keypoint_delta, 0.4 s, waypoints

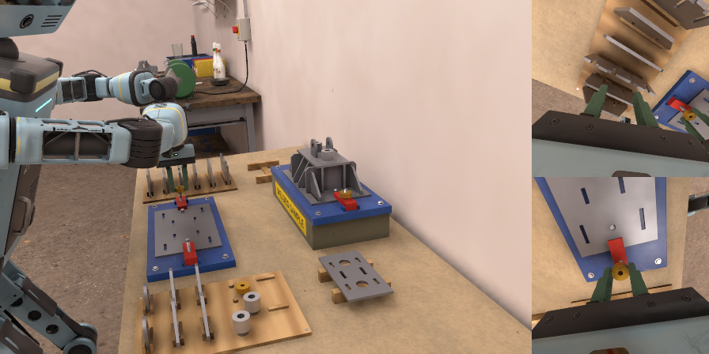R -290 462 1268, 0 100 0, -97 0 -22, 28. L -343 407 1476, 0 100 -1, 48 -1 -88, 46. Base. Camera 536, -2 33 94, 100 7 0

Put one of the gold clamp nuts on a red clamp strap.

R499502501473500494528499507 L500500500 B500500500
